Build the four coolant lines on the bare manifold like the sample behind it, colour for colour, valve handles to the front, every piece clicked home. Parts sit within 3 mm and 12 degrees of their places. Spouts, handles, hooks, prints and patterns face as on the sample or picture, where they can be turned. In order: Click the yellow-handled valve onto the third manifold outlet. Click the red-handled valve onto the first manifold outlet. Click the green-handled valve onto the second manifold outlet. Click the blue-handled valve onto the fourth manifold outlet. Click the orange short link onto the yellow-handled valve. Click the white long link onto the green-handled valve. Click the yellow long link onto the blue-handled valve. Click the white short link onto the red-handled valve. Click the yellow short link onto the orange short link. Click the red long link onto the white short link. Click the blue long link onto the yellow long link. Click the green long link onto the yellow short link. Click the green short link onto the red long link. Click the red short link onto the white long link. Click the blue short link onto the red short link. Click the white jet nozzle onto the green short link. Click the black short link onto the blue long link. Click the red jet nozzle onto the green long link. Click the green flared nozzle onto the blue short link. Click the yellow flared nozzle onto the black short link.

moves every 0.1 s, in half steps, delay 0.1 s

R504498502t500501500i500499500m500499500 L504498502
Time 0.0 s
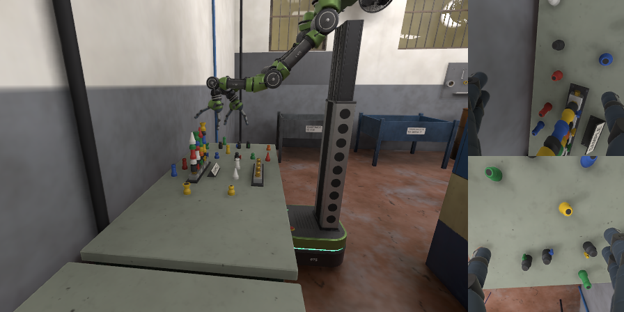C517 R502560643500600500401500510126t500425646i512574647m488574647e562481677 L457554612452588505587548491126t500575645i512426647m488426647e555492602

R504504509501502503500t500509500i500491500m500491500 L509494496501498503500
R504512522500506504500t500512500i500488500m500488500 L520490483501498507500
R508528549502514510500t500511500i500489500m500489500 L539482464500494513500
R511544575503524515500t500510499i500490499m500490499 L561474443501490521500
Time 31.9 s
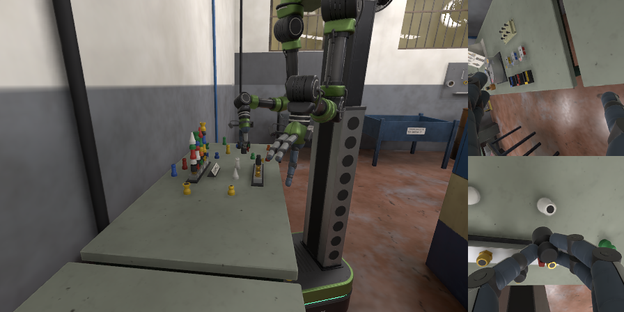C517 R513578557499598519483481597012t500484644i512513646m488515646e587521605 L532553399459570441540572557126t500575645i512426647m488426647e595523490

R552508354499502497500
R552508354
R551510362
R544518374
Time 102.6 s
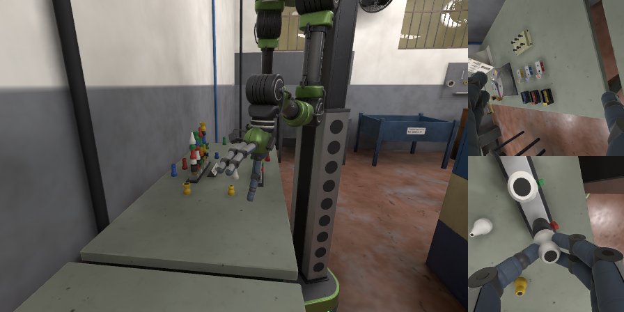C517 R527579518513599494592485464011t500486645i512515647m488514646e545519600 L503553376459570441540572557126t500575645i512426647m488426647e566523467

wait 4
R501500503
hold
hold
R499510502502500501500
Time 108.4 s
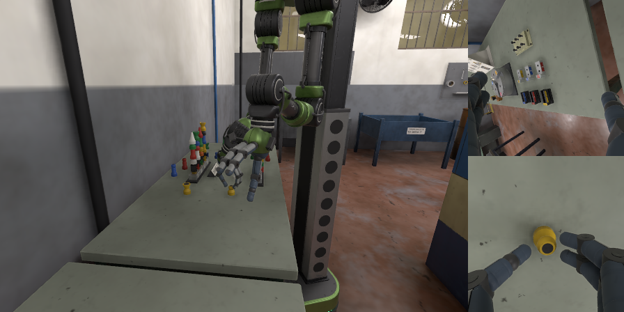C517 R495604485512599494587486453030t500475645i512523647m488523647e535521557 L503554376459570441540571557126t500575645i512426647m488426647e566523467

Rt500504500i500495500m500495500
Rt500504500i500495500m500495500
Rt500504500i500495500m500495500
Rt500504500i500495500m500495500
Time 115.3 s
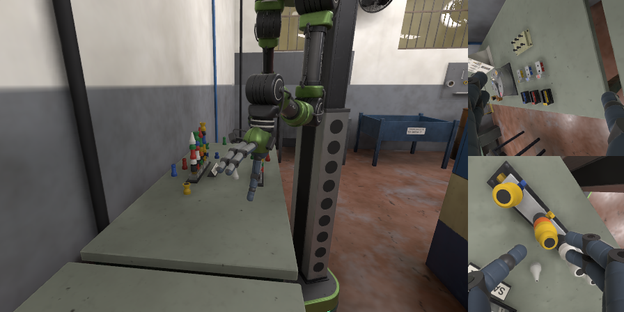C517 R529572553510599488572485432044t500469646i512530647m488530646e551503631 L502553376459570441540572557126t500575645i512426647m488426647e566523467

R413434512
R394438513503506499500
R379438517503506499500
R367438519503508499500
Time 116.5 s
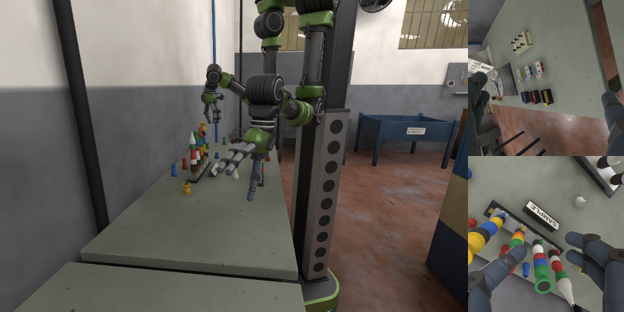C517 R467543559512599490559485421044t500469646i512530647m488530646e548522577 L502553376459570441540572557126t500575645i512426647m488426647e566523467

R351508511502528496500
R362540515500532496500
R378572518499534497500
R402604524499532497500
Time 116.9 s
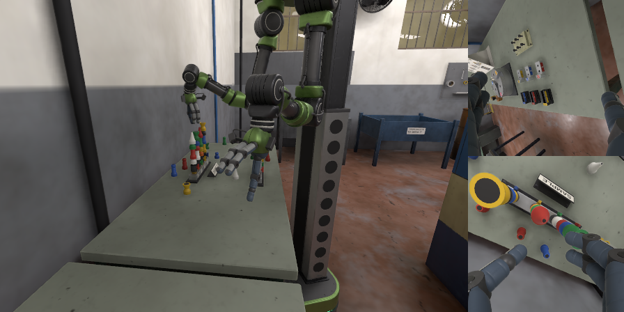C517 R443546560513598488545483412044t500469646i512530647m488530646e524521570 L502554376459570441540571557126t500575645i512426647m488426647e566523467

R425626527499528497500
R450640524498522499500
R469648520498516499500
R484646514499512502500
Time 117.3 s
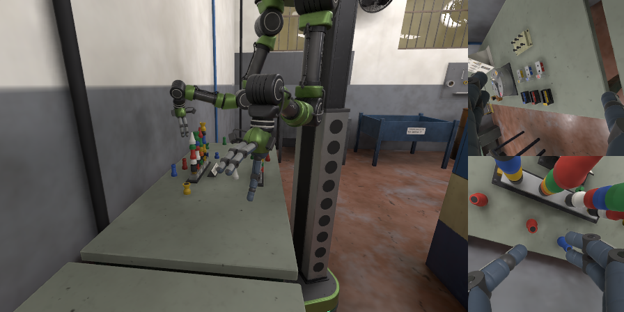C517 R430566564513598485531482407044t500469646i512530647m488530646e513518570 L502553376459570441540572557126t500575645i512426647m488426647e566523467

R493636510
R498610504499504502500
R502580501
R504546502
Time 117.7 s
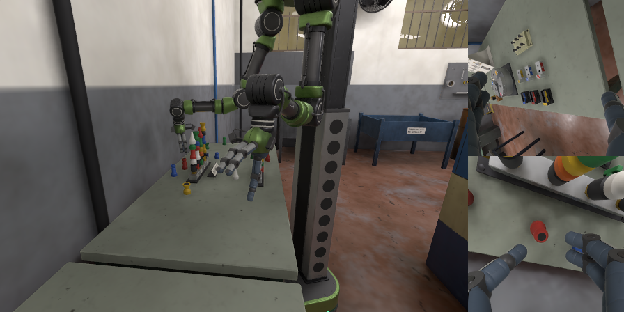C517 R428587565513598484527481406044t500469646i512530647m488530646e510517570 L503553376459570441540572557126t500575645i512426647m488426647e566523467

R504522502
hold
hold
hold
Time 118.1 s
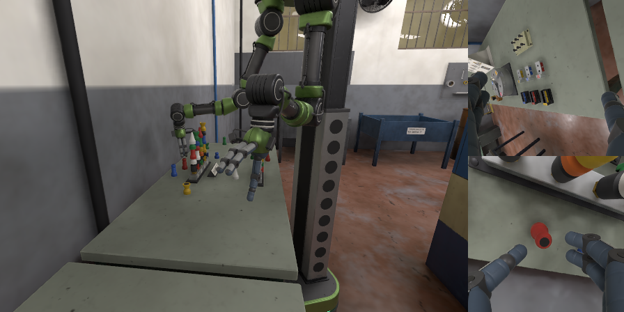C517 R428591566513598484527481406044t500469646i512530647m488530646e510517570 L503553376459570441540572557126t500575645i512426647m488426647e566523467

R504522500502500501500t500503500i500497500m500498501
R504544502t500506500i500494500m500496501
R504564502
R502566501t500506500i500494500m500495500
R502558501t500506500i500494500m500494500
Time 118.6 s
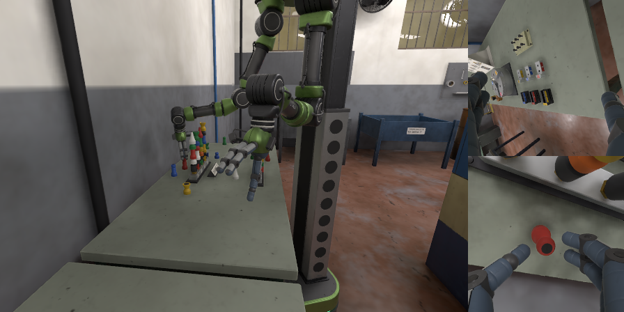C517 R428597566513598485527482405036t500474646i512526647m488528647e509516570 L503553376459570441540572557126t500575645i512426647m488426647e566523467

R502546501t500506500i500494500m500494500
R504528502t500506500i500494500m500494500
Rt500506500i500494500m500494500
Rt500506500i500494500m500494500
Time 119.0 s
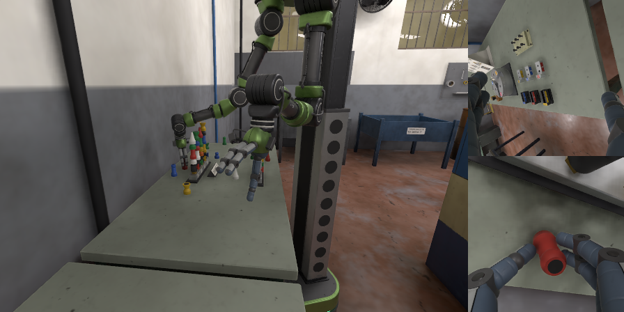C517 R428606566513598485527482405022t500481646i512519647m488521647e505515569 L502553376459570441540572557126t500575645i512426647m488426647e566523467

Rt500501500i500499500m500494500
Rt500502499i500498499m500498499
Rt500511496i500491497m500492497
Rt500520491i500484494m500486494
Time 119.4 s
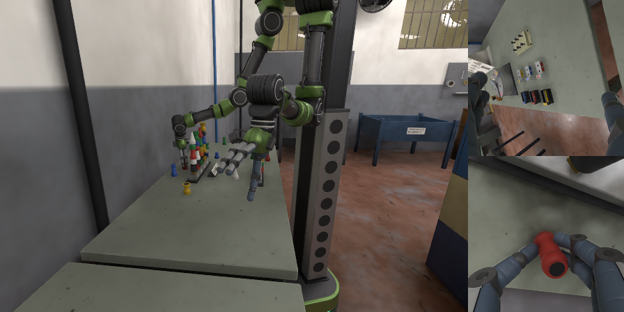C517 R428606566512598485527482405017t500483646i512517647m488517647e505515569 L503553376459570441540572557126t500575645i512426647m488426647e566523467

hold
Rm500486495
hold
hold
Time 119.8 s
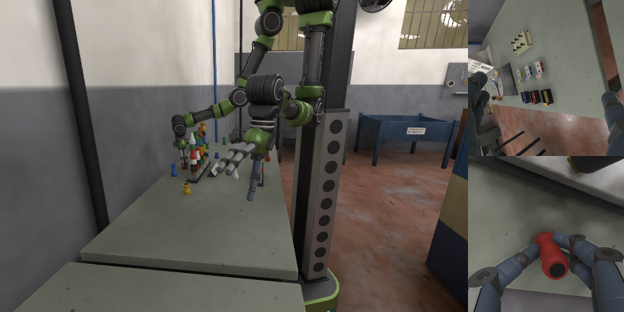C517 R428606566512598485527482405013t500486645i512515647m488516646e505515569 L502553376459570441540572557126t500575645i512426647m488426647e566523467

R500482500
R500462500
R501426498500498500500
R504396500
R508368497501494498500
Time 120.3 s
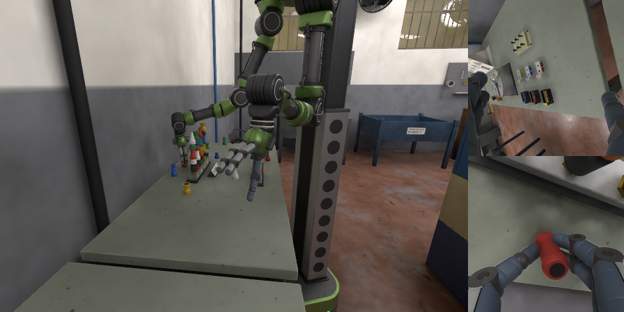C517 R428601566512598485527482405013t500486645i512515647m488516646e507516570 L502553376459570441540572557126t500575645i512426647m488426647e566523467

R509352496501492498500t500519491i500483493m500484494
R514344491501488498500t500521489i500481492m500482493
R517342489500484500500t500524488i500480491m500480492
R528342485500478500500
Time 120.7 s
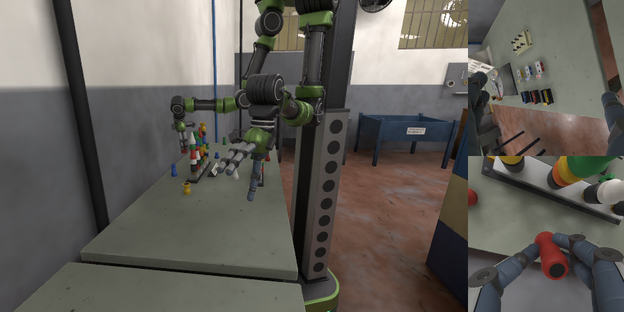C517 R429579565513598486531483406012t500486645i512515647m488516646e513518570 L503553376459570441540572557126t500575645i512426647m488426647e566523467

R537344481502470501500t500523488
R550350472503462499500
R564360463503454499500
R587382453503446499500
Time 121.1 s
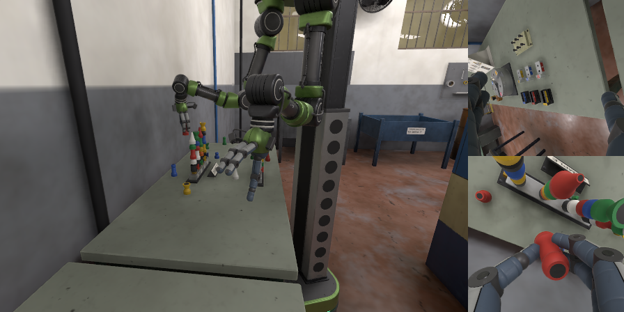C517 R434553562514598489545484412012t500486645i512515646m488516646e516519569 L502553376459570441540572557126t500575645i512426647m488426647e566523467

R605408444502440501500
R625444436502440501500
R636478433500444500500
R642508433501450498500
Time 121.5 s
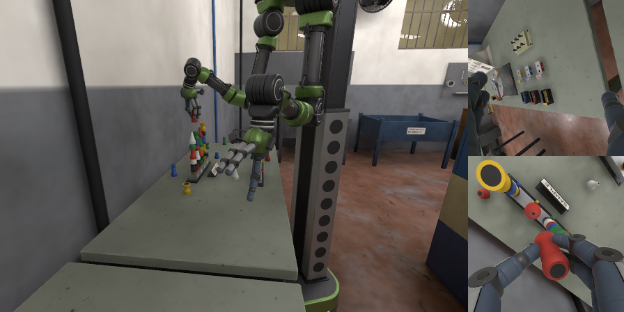C517 R450537553515599495570486430012t500486645i512515646m488516646e525521569 L502554376459570441540571557126t500575645i512426647m488426647e566523467

R642528433499456497500
R641542435499460497500
R638550436499462497500
R638554436499464497500
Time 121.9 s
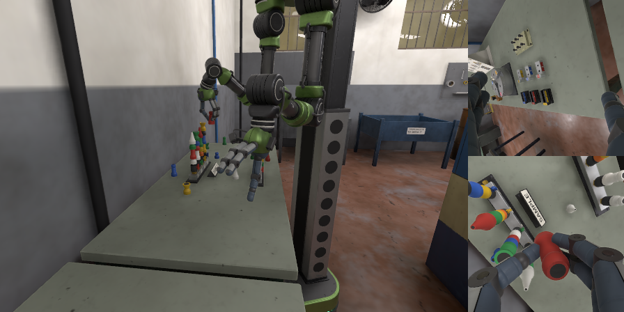C517 R473539542516599500586486451012t500486645i512515646m488516646e542523575 L503553376459570441540572557126t500575645i512426647m488426647e566523467

R637556438496466498500
R637558438496470498500
R638560441497472496500
R637562440499472497500
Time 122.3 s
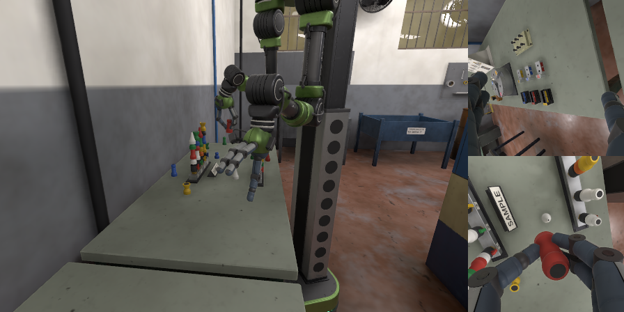C517 R495548532516599503594485468012t500486645i512515646m488516646e552521588 L503554376459570441540571557126t500575645i512426647m488426647e566523467

R634566441499472497500
R622570446498476499500
R607572454498480499500
R577564468498486499500
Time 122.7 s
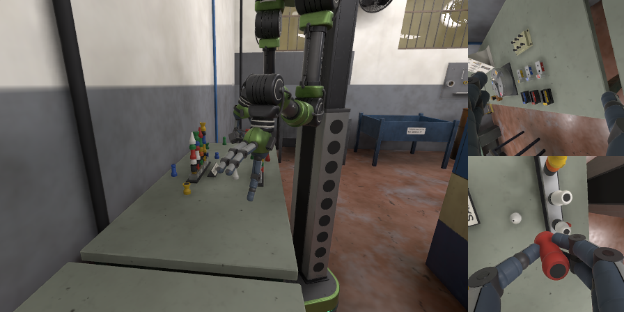C517 R516558522516598506597485483012t500486645i512515646m488516646e549520596 L503553376459570441540572557126t500575645i512426647m488426647e566523467

R549554480
R522534491
hold
R504506500
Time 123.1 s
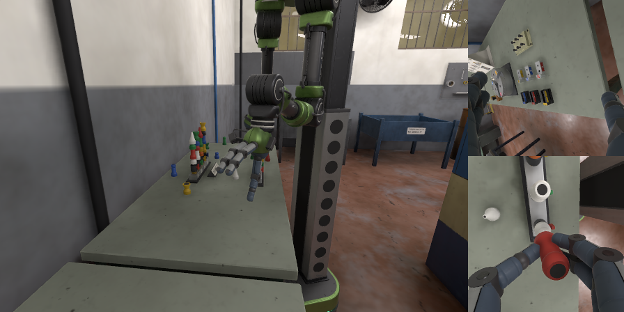C517 R526568518516598507598485490012t500486645i512515646m488516646e545520597 L503554376459570441540571557126t500575645i512426647m488426647e566523467

hold
hold
hold
R501516503498500499500
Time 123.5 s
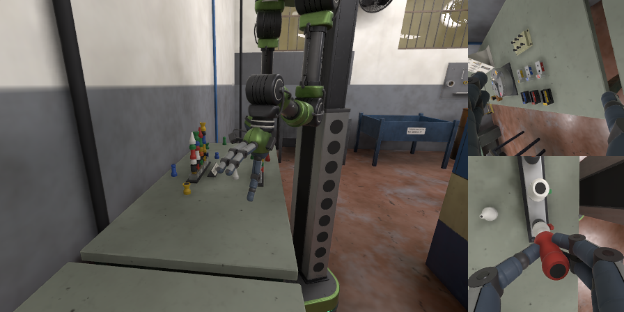C517 R527568517516598506598484490012t500486645i512515646m488516646e545520597 L503553376459570441540572557126t500575645i512426647m488426647e566523467

R501532503496500498500
R501542503
R501540503
R501536503498500499500
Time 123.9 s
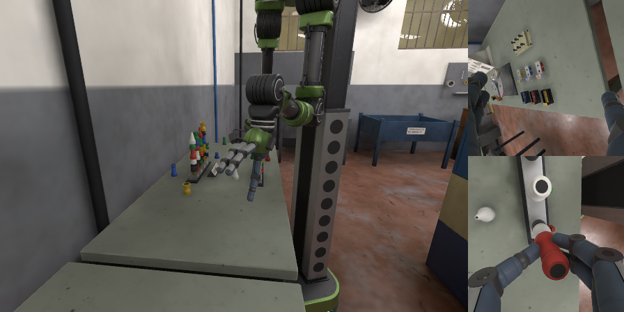C517 R527573518517598505598483490012t500486645i512515646m488516646e545520598 L503554376459570441540571557126t500575645i512426647m488426647e566523467

R501534503
R502534501
R502534501
R502532501
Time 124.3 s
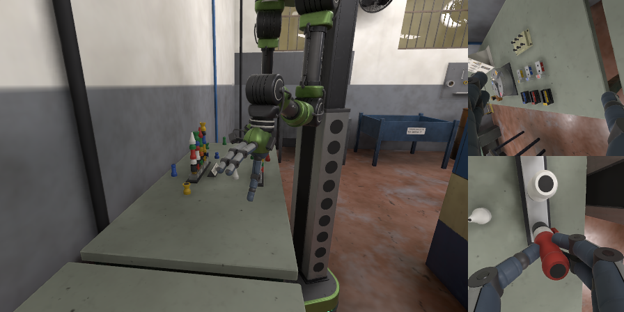C517 R527579518518598505598483490012t500487644i512515646m488516646e545519599 L503553376459570441540572557126t500575645i512426647m488426647e566523467

R501536503
R501536503
R501532503
R503522504
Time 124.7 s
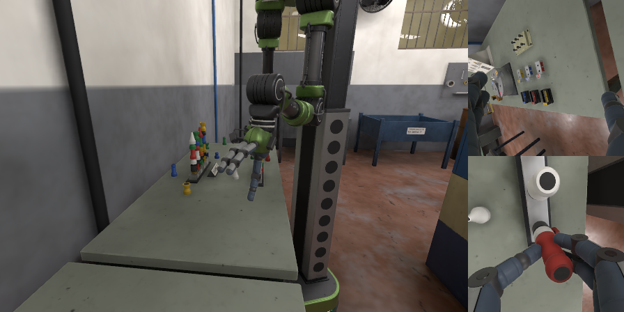C517 R526579517518598504598482490012t500488643i512517646m488518646e546519599 L503553376459570441540572557126t500575645i512426647m488426647e566522467

R503512504
R503504504
R503498504
hold
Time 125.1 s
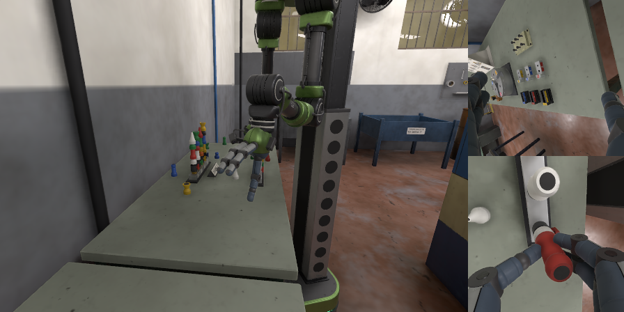C517 R526579518518598504598482490012t500488643i512517646m488518646e545520599 L503554376459570441540572557126t500575645i512426647m488426647e566523467

R503498504
hold
hold
hold
Rt500518492i500485495m500485495
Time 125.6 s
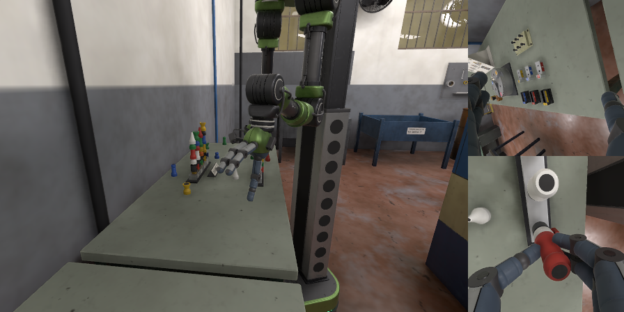C517 R526579518518598504598483490012t500487644i512516646m488517647e545519599 L503553376459570441540572557126t500575645i512426647m488426647e566523467

Rt500506498i500495499m500495499
Rt500499500i500501500m500501500
Rt500498500i500502500m500502500
Rt500497500i500503500m500503500
Rt500496500i500504500m500504500
R500500500t500485500i500513499m500512499
Rt500485501i500511500
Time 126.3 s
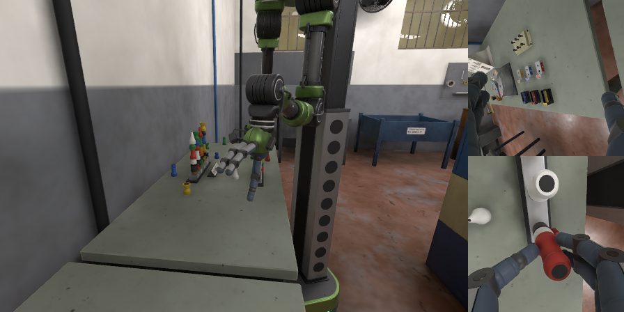C517 R526579518518598505598483490021t500482644i512520647m488521647e545519599 L503553376459570441540572557126t500575645i512426647m488426647e566523467

Rt500489501i500508500m500507500
hold
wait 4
R502496501
R502484501
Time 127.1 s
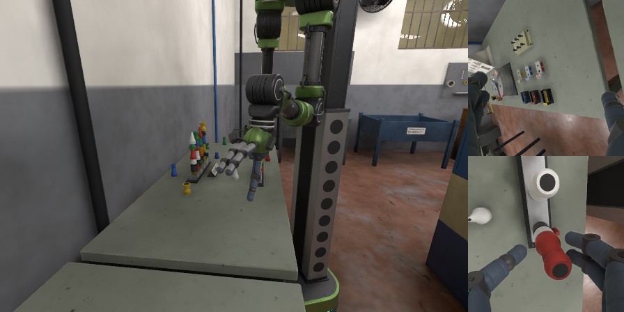C517 R526579518518598505598483490044t500469645i512530647m488530647e545519599 L503553376459570441540572557126t500575645i512426647m488426647e566523467

R502466501
R501442503
R497426501
R479426496500502500500
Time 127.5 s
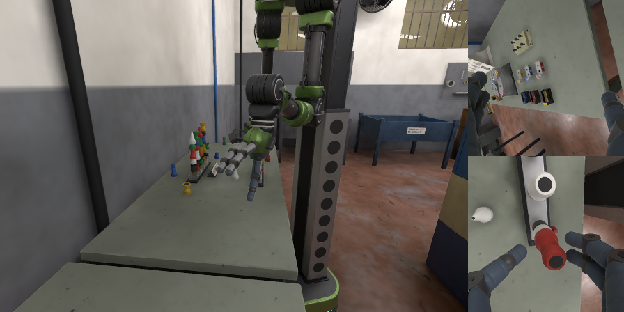C517 R526573518518598504598483490044t500469645i512530647m488530647e545519599 L503553376459570441540572557126t500575645i512426647m488426647e566523467

R454438490500504500500
R415458481500508500500
R385476475499512502500
R363488470499514502500
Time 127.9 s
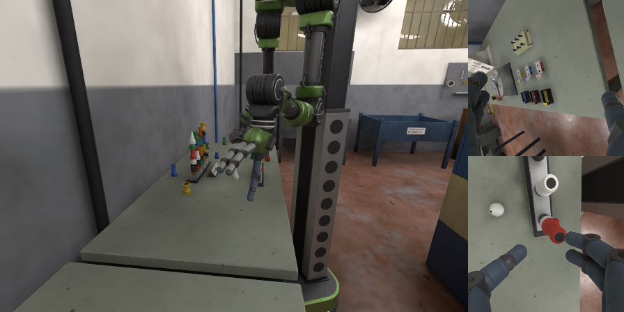C517 R520564516518598504598483488044t500469645i512530647m488530647e547520595 L503553376459570441540572557126t500575645i512426647m488426647e566523467

R353496467498516504500
R349500470498516504500
R347502473498518504500
R345504479498520504500
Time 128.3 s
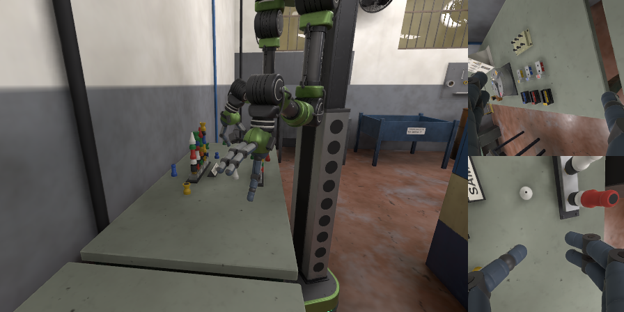C517 R497562510518598502596483480044t500469645i512530647m488530647e545522580 L503554376459570441540571557126t500575645i512426647m488426647e566523467

R345506483498520504500
R345510490498522504500
R346512498498522504500
R347516509498524504500
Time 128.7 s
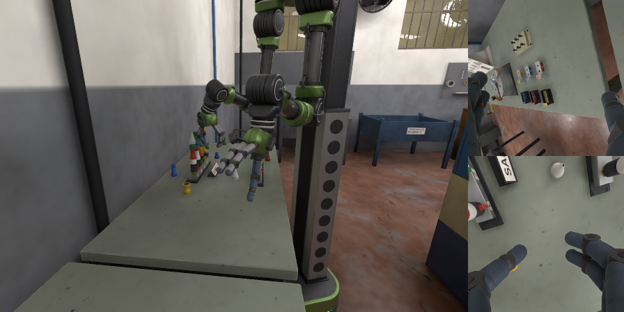C517 R471563507517598499594483469044t500469645i512530647m488530647e534522566 L502554376459570441540571557126t500575645i512426647m488426647e566523467

R349520519498526504500
R353528533498528504500
R357534546498530504500
R370544566498530504500
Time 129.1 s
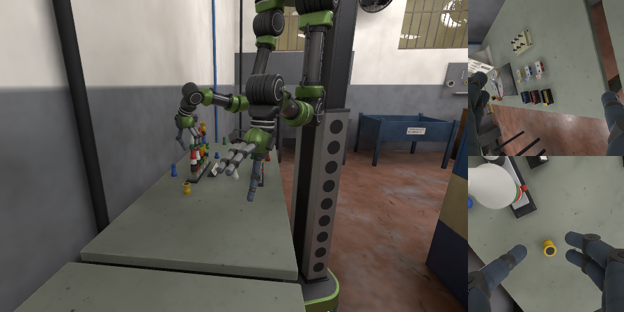C517 R446567509516599496588483456044t500469645i512530647m488530647e520518557 L503554376459570441540571557126t500575645i512426647m488426647e566523467

R383552584498530504500
R409562604500530504500
R432568616500528504500
R458574613500524504500
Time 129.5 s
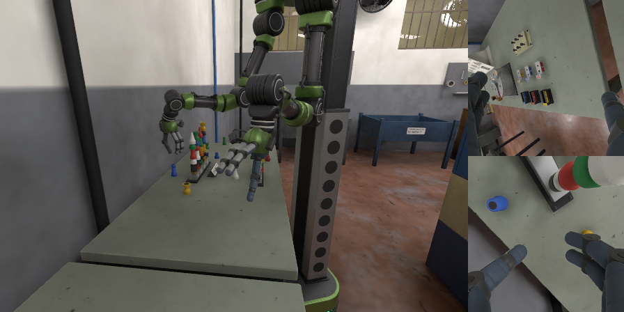C517 R426575520514599492580484442044t500469645i512530647m488530647e508514556 L502554376459570441540571557126t500575645i512426647m488426647e566523467

R474574599500518504500
R489566571500512504500
R496554543
R499534520
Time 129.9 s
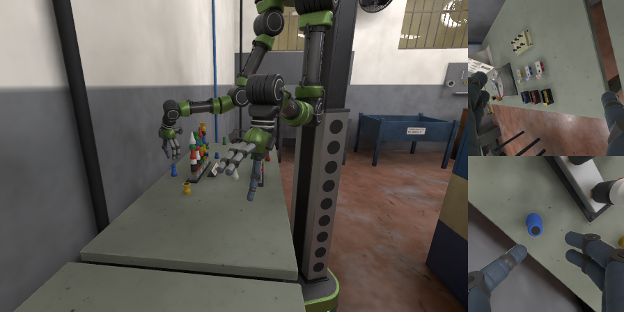C517 R419587537512599490573485433044t500469645i512530647m488530647e505514561 L503553376459570441540572557126t500575645i512426647m488426647e566523467

R501516507
hold
hold
hold
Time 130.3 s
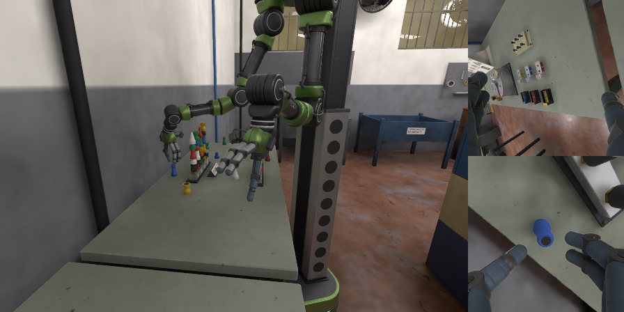C517 R419591539511599490572486432044t500469645i512530647m488530647e505514561 L502554376459570441540571557126t500575645i512426647m488426647e566523467

R504522502t500505500i500495500m500495500
R504544502498502499500
R504564502t500505500i500495500m500495500
R504566502t500505500i500495500m500495500
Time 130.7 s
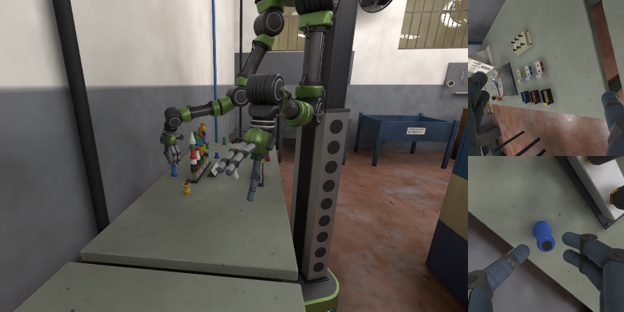C517 R419595539511599490572485432036t500473645i512526647m488526647e504514561 L503553376459570441540572557126t500575645i512426647m488426647e566523467

R504560502t500505500i500495500m500495500
R502546501t500505500i500495500m500495500
R502528501t500505500i500495500m500495500
Rt500505500i500495500m500495500
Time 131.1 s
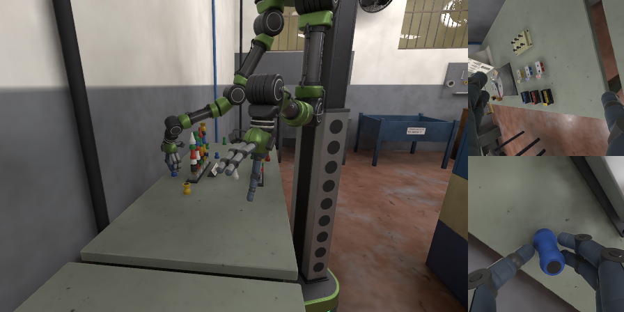C517 R419605539511599490572485432025t500479645i512521647m488521647e500511560 L502554376459570441540571557126t500575645i512426647m488426647e566523467

Rt500505500i500495500m500495500
Rt500505500i500495500m500495500
Rt500500499i500499500m500495500
Rt500505498i500496498m500496498
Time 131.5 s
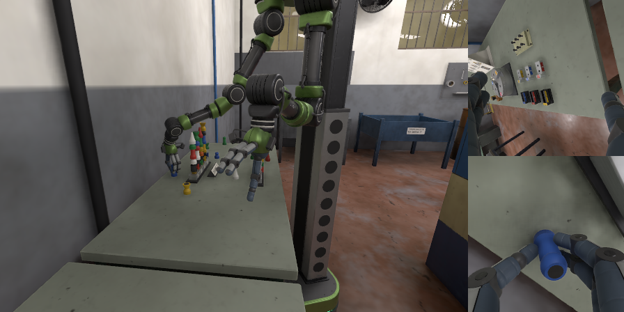C517 R419606539511599490572485432016t500483646i512517647m488516647e499511559 L503553376459570441540572557126t500575645i512426647m488426647e566523467

Rt500514494i500489496m500490496
Rt500524489i500483493m500484493
Rt500525487i500482492m500482492
Rt500523488i500481492
